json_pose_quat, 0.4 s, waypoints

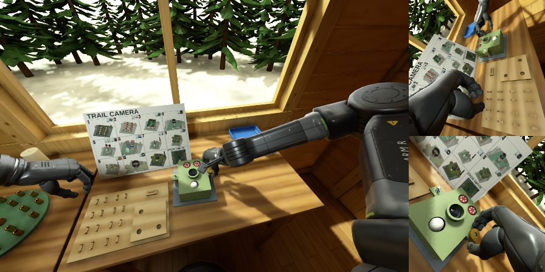R 431 -125 84, 0 0 -100, 95 30 0, 34, tips 15 23 124, 24 72 126, 6 72 125, -10 40 66, -22 39 59. L 378 289 173, 0 1 -100, -51 86 0, 13, tips 15 -33 125, 24 -61 126, 7 -61 126, -10 -41 66, -22 -39 59. Base. Camera 95 -19 566, 74 -17 -65, -22 -98 1
{"right": {"position": [0.431, -0.125, 0.084], "rotation": [0.000, -0.593, -0.805, 0.001], "gripper": 0.034, "thumb": [0.015, 0.023, 0.124], "index": [0.024, 0.072, 0.126], "middle": [0.006, 0.072, 0.125], "ring": [-0.010, 0.040, 0.066], "little": [-0.022, 0.039, 0.059]}, "left": {"position": [0.378, 0.289, 0.173], "rotation": [0.001, -0.263, 0.965, 0.003], "gripper": 0.013, "thumb": [0.015, -0.033, 0.125], "index": [0.024, -0.061, 0.126], "middle": [0.007, -0.061, 0.126], "ring": [-0.010, -0.041, 0.066], "little": [-0.022, -0.039, 0.059]}, "base": [0.000, 0.000, 0.000]}

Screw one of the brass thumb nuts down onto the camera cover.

{"right": {"position": [0.432, -0.124, 0.084], "rotation": [0.000, -0.586, -0.810, 0.001], "gripper": 0.031, "thumb": [0.015, 0.025, 0.124], "index": [0.024, 0.069, 0.126], "middle": [0.006, 0.069, 0.125], "ring": [-0.010, 0.041, 0.066], "little": [-0.022, 0.039, 0.060]}, "left": {"position": [0.379, 0.290, 0.172], "rotation": [0.000, -0.263, 0.965, 0.002], "gripper": 0.012, "little": [-0.021, -0.039, 0.059]}}
